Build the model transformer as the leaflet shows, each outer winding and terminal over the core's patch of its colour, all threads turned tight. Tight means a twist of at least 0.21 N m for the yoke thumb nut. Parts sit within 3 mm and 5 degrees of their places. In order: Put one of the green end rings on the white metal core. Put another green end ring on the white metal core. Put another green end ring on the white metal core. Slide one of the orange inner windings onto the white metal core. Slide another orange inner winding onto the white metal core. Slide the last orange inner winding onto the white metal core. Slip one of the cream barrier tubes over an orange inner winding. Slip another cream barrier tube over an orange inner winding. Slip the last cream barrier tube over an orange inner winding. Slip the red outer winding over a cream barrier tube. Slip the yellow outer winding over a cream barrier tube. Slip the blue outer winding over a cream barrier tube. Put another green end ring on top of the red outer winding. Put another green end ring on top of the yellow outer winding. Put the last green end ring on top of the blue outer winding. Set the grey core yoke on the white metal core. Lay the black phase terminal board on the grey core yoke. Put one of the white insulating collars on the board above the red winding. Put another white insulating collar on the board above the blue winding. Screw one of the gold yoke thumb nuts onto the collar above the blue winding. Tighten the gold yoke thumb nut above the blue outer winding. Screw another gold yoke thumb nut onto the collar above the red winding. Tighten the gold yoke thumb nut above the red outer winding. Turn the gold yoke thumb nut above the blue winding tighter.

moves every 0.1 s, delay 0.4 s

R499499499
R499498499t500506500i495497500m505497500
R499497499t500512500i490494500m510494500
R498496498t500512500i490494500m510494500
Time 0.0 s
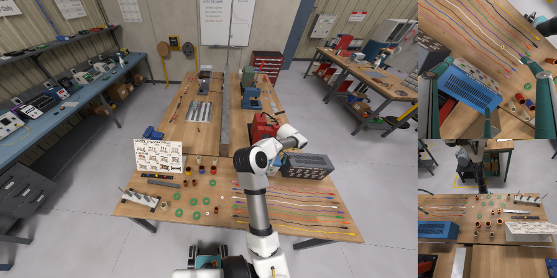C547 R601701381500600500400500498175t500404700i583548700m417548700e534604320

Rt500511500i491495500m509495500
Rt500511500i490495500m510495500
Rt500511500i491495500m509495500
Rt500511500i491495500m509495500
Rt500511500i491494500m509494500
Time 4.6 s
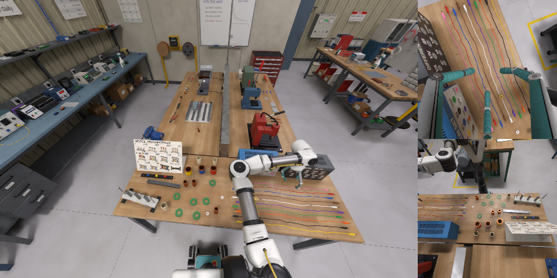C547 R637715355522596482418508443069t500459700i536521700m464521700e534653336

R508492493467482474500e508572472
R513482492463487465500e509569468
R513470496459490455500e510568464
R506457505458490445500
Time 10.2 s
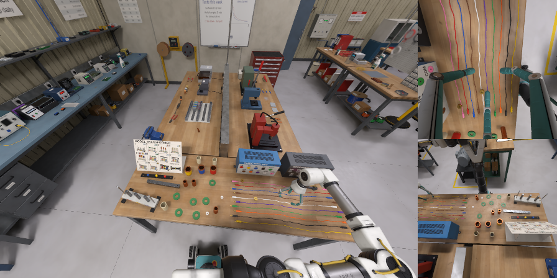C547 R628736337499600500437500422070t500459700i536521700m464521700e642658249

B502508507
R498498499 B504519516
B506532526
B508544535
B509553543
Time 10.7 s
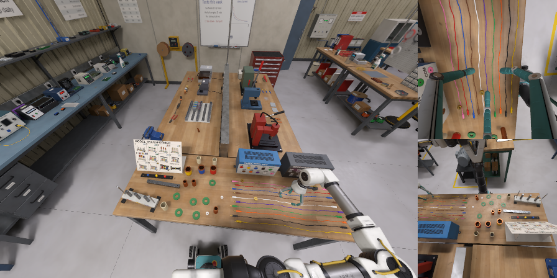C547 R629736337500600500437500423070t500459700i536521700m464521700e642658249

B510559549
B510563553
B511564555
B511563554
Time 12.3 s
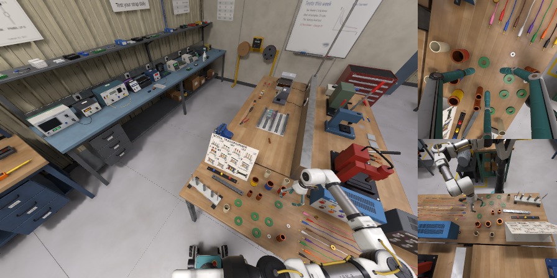C547 R632735337500600500437500423070t500459700i536521700m464521700e646658248

hold
hold
hold
hold
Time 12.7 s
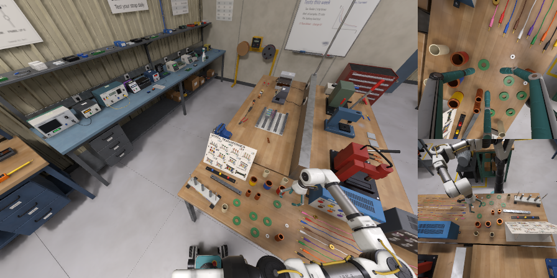C547 R629736337500600500437500423070t500459700i536521700m464521700e641658248

R497498498
R492498497
R483501494
R473507490
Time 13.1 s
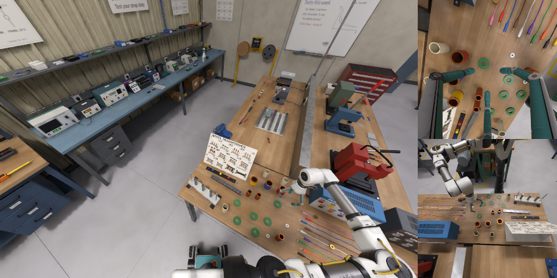C547 R629736337500600500437500423070t500459700i536521700m464521700e642658249

R462517486
R452526483
R446532482
R443535481
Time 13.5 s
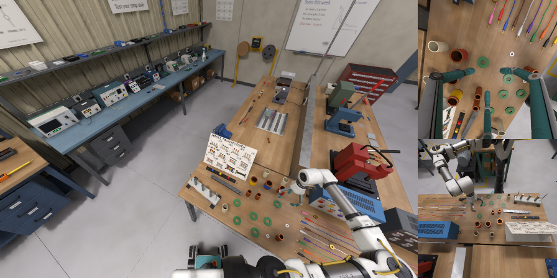C547 R626736336500600500437500423070t500459700i536521700m464521700e642658248

R441537480
R441537480
R442537480500499501500
R443537480
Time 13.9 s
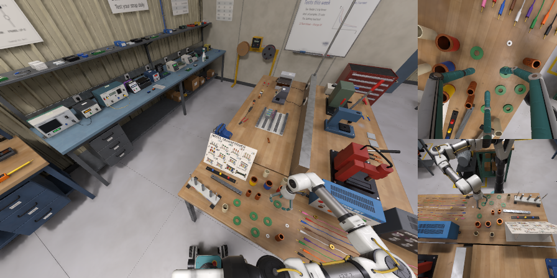C547 R612744332500600500437500423070t500459700i536521700m464521700e642658249

R449536483
R457533485
R469526489
R481518493
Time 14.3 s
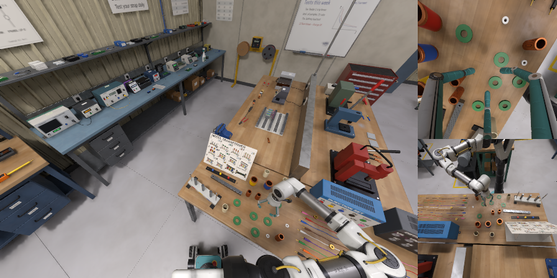C547 R594756326500600500437500422070t500459700i536521700m464521700e641661253

R490510495
R495505497
hold
hold
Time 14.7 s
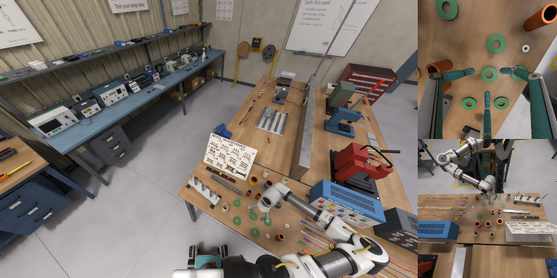C547 R582766322500600500437500422070t500459700i536521700m464521700e640667260

hold
hold
R499502499
R499505500
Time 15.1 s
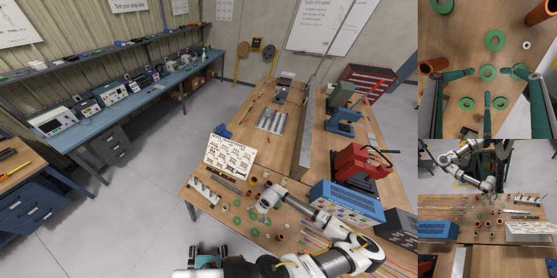C547 R580769321500600500437500422070t500459700i536521700m464521700e640668261

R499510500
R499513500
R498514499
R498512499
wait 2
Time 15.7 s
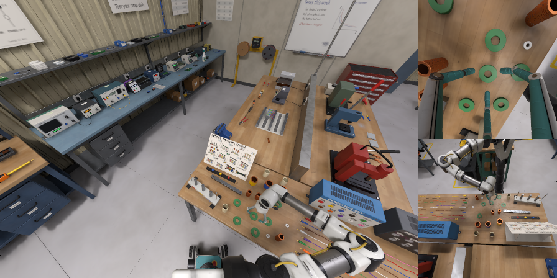C547 R580770321500600500437500422070t500459700i536521700m464521700e640669262

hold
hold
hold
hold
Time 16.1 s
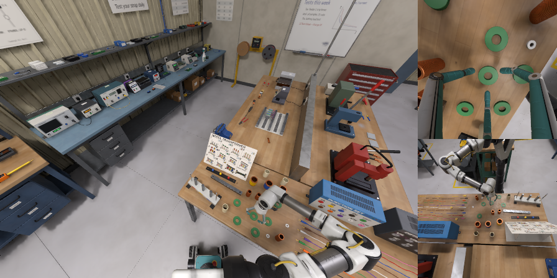C547 R580774321500600500437500422070t500459700i536521700m464521700e639670263

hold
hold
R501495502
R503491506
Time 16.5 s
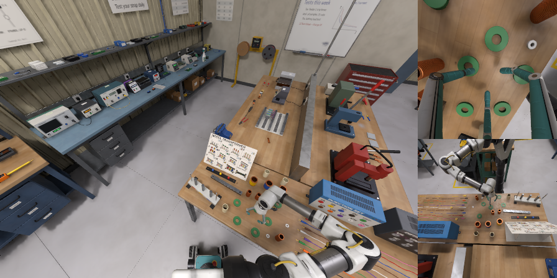C547 R580775321500600500437500422070t500459700i536521700m464521700e639670263

R510485514
R515481521
R520482527
R521486528
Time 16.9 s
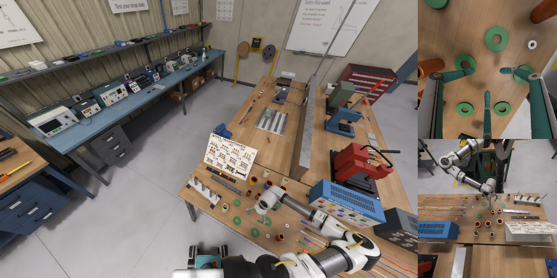C547 R580774322500600500437500422070t500459700i536521700m464521700e639670263

R516492523
R510497515
R505499508501500499500
R502500503
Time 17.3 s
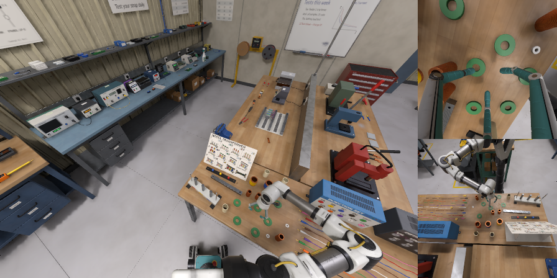C547 R586769329499600500437499422070t500459700i536521700m464521700e639669264

hold
hold
hold
hold
